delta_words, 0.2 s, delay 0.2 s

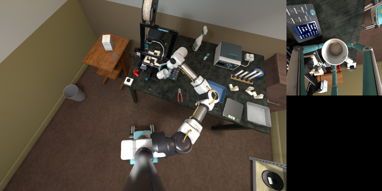R 200 861 568, -24 97 7, -84 -17 -51, 72, tips 0 -40 198, 38 22 200, -37 23 199. Base. Camera 1786, 0 93 36, 100 0 0

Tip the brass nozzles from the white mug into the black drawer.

R left 90 down 12 away 66 tipaway 6 cw 9 tipleft 17 close 14t500535491i453471482m548472482 B500500500
